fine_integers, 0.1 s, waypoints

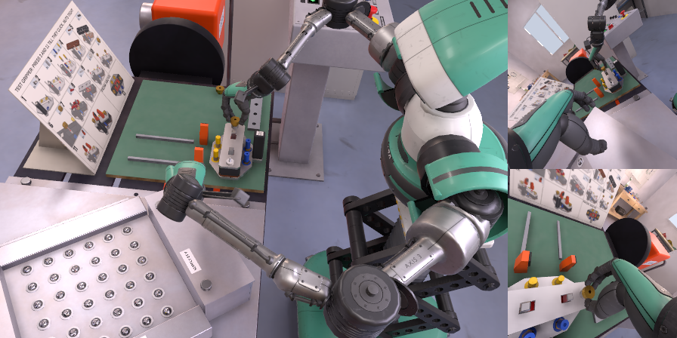R 491 -244 92, 0 0 -100, 77 -64 0, 20, tips 10 26 124, 25 61 126, 8 62 126, -10 42 56, -22 42 51. L 561 116 178, 1 -21 -98, -4 98 -21, 67, tips 15 -6 125, 24 -88 126, 6 -88 125, -10 -40 66, -21 -39 59. Base. Camera 480 752 951, -4 -68 -73, -100 -2 7
49125,-24401,9248,-28440,-13258,-5,2017,1026,2647,12400,2532,6124,12646,760,6203,12615,-981,4213,5624,-2206,4171,5096,56058,11647,17820,-695,31157,-3302,6720,1520,-569,12462,2389,-8817,12557,587,-8761,12526,-964,-4028,6566,-2127,-3875,5948,0,0,0

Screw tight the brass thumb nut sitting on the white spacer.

50192,-28505,11748,-27309,-15462,2,3856,1385,1884,12400,2379,7316,12539,658,7224,12541,-981,4059,6082,-2208,4109,5405,56046,11613,17821,-742,31298,-3195,6701,1531,-576,12462,2385,-8837,12556,587,-8780,12528,-970,-4037,6541,-2094,-3868,5891,4,-19,-7
